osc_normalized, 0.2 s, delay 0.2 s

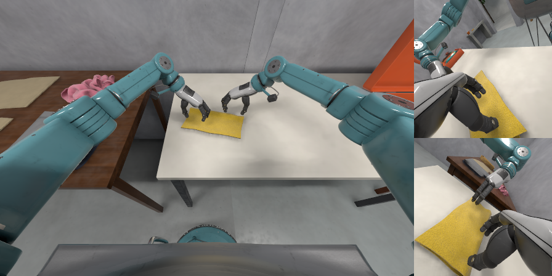R 630 -120 63, 0 4 -100, 26 97 4, 59, tips 15 10 125, 22 84 126, 4 84 126. L 593 51 63, 0 -3 -100, 25 97 -3, 59, tips 15 -10 124, 21 -84 125, 4 -84 125. Base. Head 0 54. Camera 174 0 492, 58 0 -81, 0 -100 0

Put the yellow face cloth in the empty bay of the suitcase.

[0.026, 0.076, -0.010, 0.004, 0.013, 0.000, -0.24, 0.000, 0.000, 0.000, 0.000, 0.000, 0.000, 0.000, 0.000, 0.000, -0.013, -0.098, -0.010, -0.011, -0.015, 0.000, -0.24, 0.000, 0.000, 0.000, 0.000, 0.000, 0.000, 0.000, 0.000, 0.000, 0.000, 0.000, 0.000, 0.000, 0.000]
